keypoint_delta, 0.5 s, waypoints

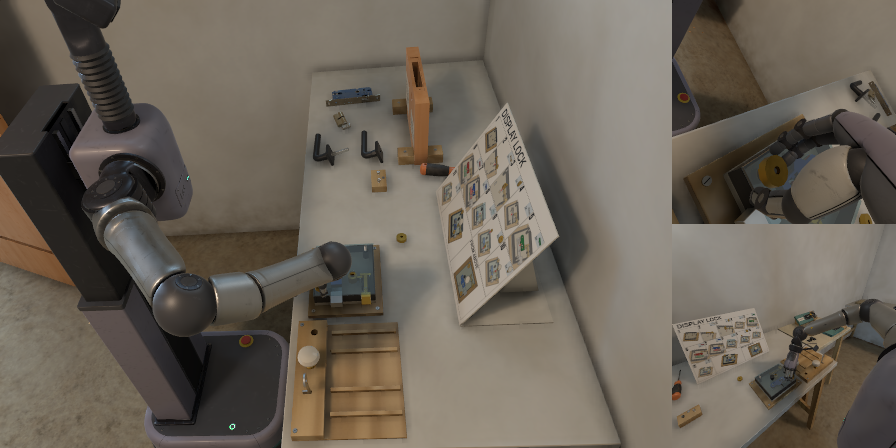R -114 918 737, 0 100 -1, -32 1 95, 31, tips 13 18 104, 20 62 106, 5 61 105, -8 34 54. Base. Camera 1778, -6 70 71, 100 9 0

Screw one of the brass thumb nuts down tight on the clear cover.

R500499501536501553466500453t500500500i500499500m500500500r500500500 B500500500
